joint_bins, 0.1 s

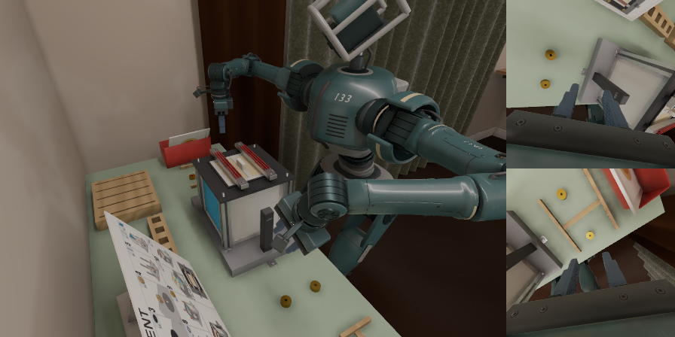R joints 107 85 -96 129 -82 97 -114, 321 -342 164, 0 -1 -100, -36 -93 1, 40. L joints 116 69 -118 109 -60 67 37, 423 251 152, 3 -46 -89, 10 -88 46, 40. Torso joints 375. Base. Camera 697 615 626, -40 -74 -54, -88 47 0

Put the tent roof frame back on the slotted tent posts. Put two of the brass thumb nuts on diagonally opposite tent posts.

118 129 122 129 117 117 128 93 128 120 123 129 110 133 141 93 128 128 128 128
